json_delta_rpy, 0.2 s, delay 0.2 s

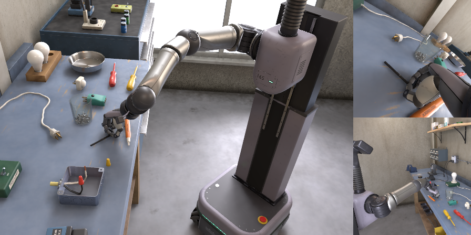R 681 -208 897, 24 2 -97, 11 -99 0, 0, tips 15 29 90, 16 42 91, 6 37 57, -9 34 51. Camera 1137 507 1612, -58 -54 -60, -72 70 7

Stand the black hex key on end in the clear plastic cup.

{"arm": {"position": {"x": -0.8, "y": -1.4, "z": 17.0}, "rotation": {"roll": -1.7, "pitch": 1.6, "yaw": 2.0}, "thumb": {"thumb_x": -0.2, "thumb_y": 1.6, "thumb_z": -1.1}, "index": {"index_x": 0.1, "index_y": -1.0, "index_z": -0.7}, "middle": {"middle_x": 0.0, "middle_y": 0.0, "middle_z": -1.4}, "ring": {"ring_x": 0.0, "ring_y": 1.0, "ring_z": -1.2}}}
